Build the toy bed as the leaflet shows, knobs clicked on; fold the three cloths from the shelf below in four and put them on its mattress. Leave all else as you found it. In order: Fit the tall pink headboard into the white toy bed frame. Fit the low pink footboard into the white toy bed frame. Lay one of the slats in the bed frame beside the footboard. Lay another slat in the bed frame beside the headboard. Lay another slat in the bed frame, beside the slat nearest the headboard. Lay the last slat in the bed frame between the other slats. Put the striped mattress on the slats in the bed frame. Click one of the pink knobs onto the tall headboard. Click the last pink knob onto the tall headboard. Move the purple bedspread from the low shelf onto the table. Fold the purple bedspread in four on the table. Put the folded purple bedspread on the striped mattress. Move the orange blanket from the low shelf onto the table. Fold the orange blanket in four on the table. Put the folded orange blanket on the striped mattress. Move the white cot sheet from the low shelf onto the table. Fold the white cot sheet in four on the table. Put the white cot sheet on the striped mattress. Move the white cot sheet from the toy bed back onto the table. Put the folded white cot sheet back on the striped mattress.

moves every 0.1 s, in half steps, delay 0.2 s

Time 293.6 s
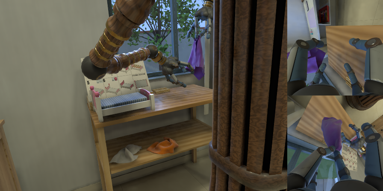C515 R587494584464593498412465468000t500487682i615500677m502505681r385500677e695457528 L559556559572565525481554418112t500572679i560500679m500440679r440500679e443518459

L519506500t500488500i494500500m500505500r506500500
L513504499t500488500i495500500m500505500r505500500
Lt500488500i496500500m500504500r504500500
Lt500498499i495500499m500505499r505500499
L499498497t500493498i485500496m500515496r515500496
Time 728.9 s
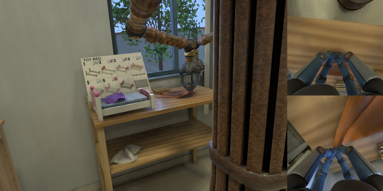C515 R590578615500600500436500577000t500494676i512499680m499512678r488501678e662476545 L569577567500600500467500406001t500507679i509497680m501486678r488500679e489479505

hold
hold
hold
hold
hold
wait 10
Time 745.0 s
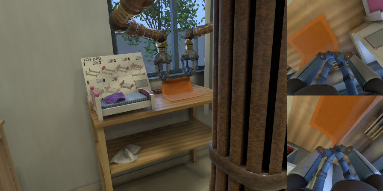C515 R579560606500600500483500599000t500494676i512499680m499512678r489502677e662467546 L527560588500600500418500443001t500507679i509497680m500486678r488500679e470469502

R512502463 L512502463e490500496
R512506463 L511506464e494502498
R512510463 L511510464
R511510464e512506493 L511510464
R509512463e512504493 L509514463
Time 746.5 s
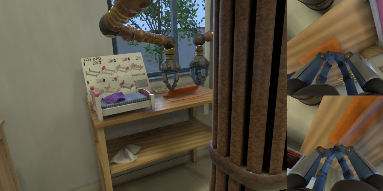C515 R589572579500600500483500599000t500494676i512499680m499512678r489502677e680473537 L537572561500600500418500443001t500507679i509497680m500486678r488500679e460475496

R507528478 L506530480
R505526484 L504528483
R503524488 L502522489
R501518491 L501516491
R499512494 L502512494
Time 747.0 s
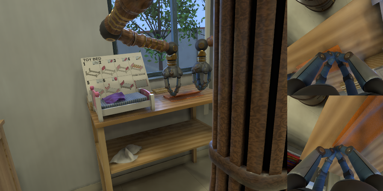C515 R591580573500600500483500599000t500494676i512499680m499512678r489502677e682478534 L539581556500600500418500443001t500507679i509497680m500486678r488500679e460479495

L500506496
R499500497
hold
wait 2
R499502497 L498502496
R499506497 L498508496
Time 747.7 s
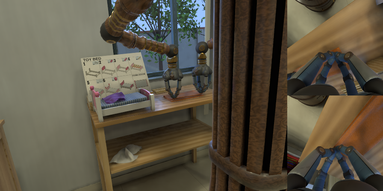C515 R591584572500600500483500599000t500494676i512499680m499512678r489502677e682480534 L539584555500600500418500443001t500507679i509497680m500486678r488500679e460481495

R500508496 L498510496
R500506496 L499508497
R499504497
hold
hold
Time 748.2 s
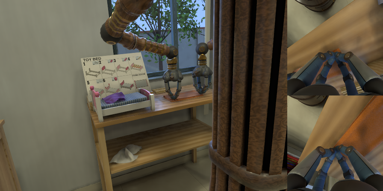C515 R591586572500600500483500599000t500494676i512499680m499512678r489502677e682481534 L539586555500600500418500443001t500507679i509497680m500486678r488500679e460482494

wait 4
Rr526498482
Rt500508494i477501484m501480486r518498487 Lt500487490i477503483m500520486r522500484
Rt500490500i498501494m501500495r500498496 L498498496t500505498i500503494m500501496r501500495
Rt500482502i516501499m501517500r483498501 Lt500520500i515503498m500485500r482500501
Rt500479503i520502501m501521502r481499502 Lt500520501i523502501m500481502r480499501
Rt500482503i519502502m500520504 Lt500518501m500483503r482499502
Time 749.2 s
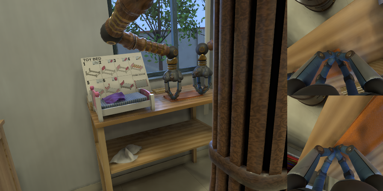C515 R591586572500600500483500599003t500490675i514498678m499513676r487500676e682481534 L539586555500600500418500443005t500511677i510498677m500486676r487501677e460482494

Ri509501501m500508502 Lt500508501m500492502r492499501
Rt500496501i502500500r497500501
Rm500499500
hold
R501496498 Lm500501500
hold
L497498498
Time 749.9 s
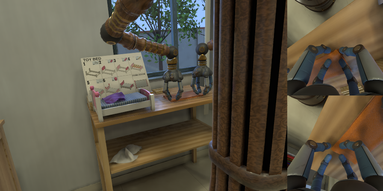C515 R591586572500600500483500599044t500468679i532500679m500532679r469500679e682481534 L539586555500600500418500443045t500532679i532500679m500468679r468500679e460482494

hold
R499498497 L498498496
hold
hold
hold
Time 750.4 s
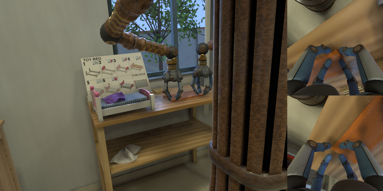C515 R591586572500600500483500599044t500468679i532500679m500532679r469500679e682481533 L539586555500600500418500443044t500532679i532500679m500468679r468500679e460482494

R502498497 L498498496
hold
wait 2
R499486497 L499492497t500504500i503500500m500496500r497500500
R499472497e498482506 L499486497t500509500i509500500m500490500r491500500e502490504
R501460498 L498480496t500514500i514500500m500485500r486500500e501484506
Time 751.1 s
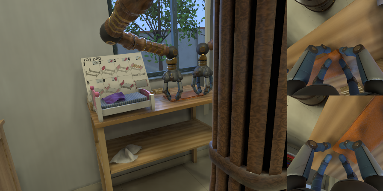C515 R592586572500600500483500599044t500468679i532500679m500532679r469500679e682481533 L538586554500600500418500443044t500532679i532500679m500468679r468500679e460482494

R503452499500498500500 L498476496t500513500i514500500m500486500r486500500
R508456503500490500500 L498470496
R513466506500482500500 L497466498m500495500
R515476507498476499500 L496466500500498500500
R515482510498472499500 L496470500500496500500
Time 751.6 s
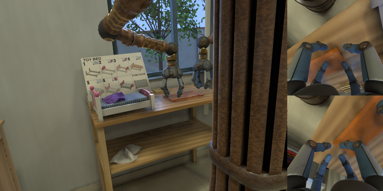C515 R593575573500600500478500597044t500468679i532500679m500532679r469500679e685475533 L538579554500600500418500443078t500549679i548500679m500452679r452500679e458479494

R517484511500472500500 L496474502503492499500
R517484511500472500500e504480500 L496478502504490500500
R517484511500472500500e504480500 L495480504504490500500
R517484511500472500500e502486501 L494480506504488500500
R518486509500472500500e502484501 L492482505504488500500
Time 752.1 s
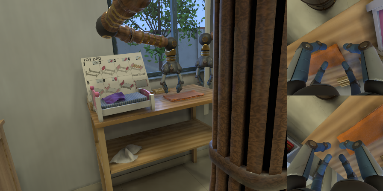C515 R598571576500600500453500588044t500468679i532500679m500532679r469500679e687469533 L537572555500600502422501438080t500549679i549500679m500450679r451500679e456475494

R518486509500472500500e503488499 L493482503504488500500
R518484509500472500500e503488499 L493482503503488499500
R515484510501474498500 L494482506503488499500
R515484510501474498500 L494482506504488500500
R517484511500472500500 L495482504504488500500e499488502
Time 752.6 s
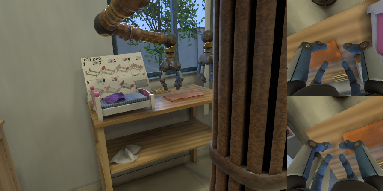C515 R603567579500600499431500572044t500468679i532500679m500532679r469500679e690464532 L535568557499600506430503429080t500549679i549500679m500450679r451500679e454473493

R517484511500472500500 L493482503504488500500
R518486509500472500500 L492480505504488500500
R518486509500472500500 L494480506504488500500
R518484509500472500500 L495482504504490500500
R515484510500472500500e499486502 L493482503504490500500
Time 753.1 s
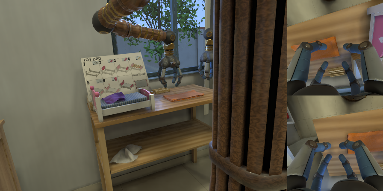C515 R607564583500600500415500553044t500468679i532500679m500532679r469500679e692461530 L534563559498600509437506422080t500549679i549500679m500450679r451500679e453470493

R515486510500472500500e499486502 L492482505504488500500
R517484511500472500500 L494482506504488500500
R518484509502472501500 L494482506504488500500
R518486509503474499500 L494480506504488500500
R515486510501474498500 L493480503504488500500
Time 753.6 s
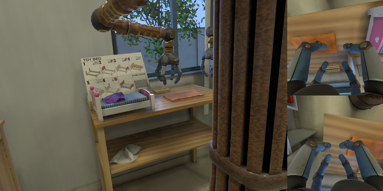C515 R612560586500600499404500528044t500468679i532500679m500532679r469500679e694457529 L533559561496599513446509416080t500549679i549500679m500450679r451500679e452468493

R513486509500476500500 L493484503503490499500
R510488506500480500500 L494488501503492499500
R510490504500486500500 L497490501502494501500
R506492502500490500500e494490506 L497492501502496501500
Re495496504
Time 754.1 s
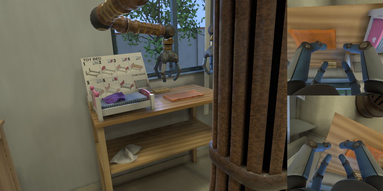C515 R617557589500600500400500504044t500468679i532500679m500532679r469500679e696455528 L531554563495599516456512411080t500549679i549500679m500450679r451500679e451466492

hold
hold
hold
L506502502503500499500t500502500i502500500m500499500r498500500
L512506508t500507500i508500500m500493500r492500500
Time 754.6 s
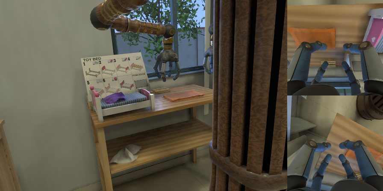C515 R617556589500600500400500501044t500468679i532500679m500532679r469500679e696454527 L531554563494599516457512411080t500549679i549500679m500450679r451500679e451465493

L516512512503500502500t500509500i509500500m500491500r491500500e525504513
L523514517505500503500e531504518
L529518521508500503500e538512519
L533524526511500502500e541514521
L534524529511500502500e544514521
